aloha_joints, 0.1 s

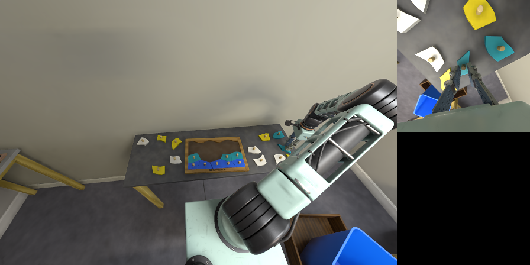R joints 63 59 18 78 -22 46 -111, 393 -465 41, 0 0 -100, 96 -29 0, 21. Torso joints 397. Base. Camera -5 127 741, 62 -6 -78, -10 -99 0
[1.102, 1.037, 0.314, 1.361, -0.378, 0.806, -1.941, 0.15, 0.397, 0.000, 0.000, 0.000]

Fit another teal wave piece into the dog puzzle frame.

[1.102, 1.038, 0.314, 1.360, -0.378, 0.806, -1.941, 0.05, 0.397, 0.000, 0.000, 0.000]
